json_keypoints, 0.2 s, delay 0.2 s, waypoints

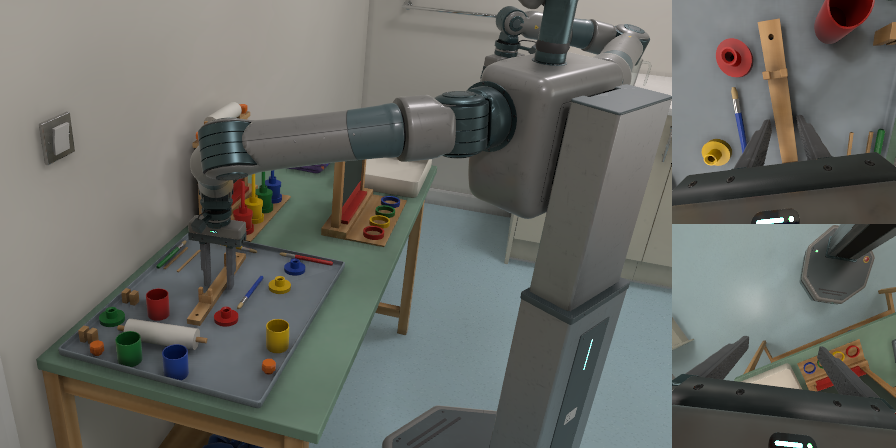R 424 -384 1110, 1 0 -100, 0 100 0, 128. L 543 486 785, 0 0 -100, 79 61 0, 48. Base. Camera -665 1206 1671, 66 -60 -46, -65 -76 6
{"right": {"points": [422.9, -383.3, 1229.8, 423.5, -457.7, 1110.1, 423.6, -309.7, 1109.6]}, "left": {"points": [543.3, 485.8, 904.9, 569.7, 506.5, 784.8, 516.3, 464.9, 784.9]}, "base": [0.0, 0.0, 0.000]}

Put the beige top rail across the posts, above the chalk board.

{"right": {"points": [423.2, -383.8, 1229.9, 423.0, -457.8, 1110.0, 423.1, -309.8, 1109.9]}, "left": {"points": [543.6, 487.1, 898.5, 570.2, 507.0, 778.3, 516.8, 465.4, 778.7]}, "base": [0.1, -0.1, 0.000]}
